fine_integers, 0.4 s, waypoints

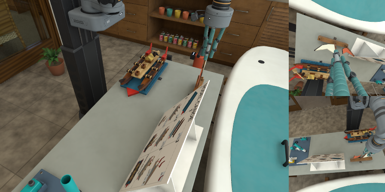R 706 -60 258, 1 -4 -100, 87 -49 3, 26. Base. Camera 770 -846 685, -31 66 -68, 90 44 2
70577,-5995,25809,26746,15722,-242,2599,0,0,0

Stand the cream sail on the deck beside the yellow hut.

70429,-6110,21134,26863,15635,-462,1699,1,-9,0
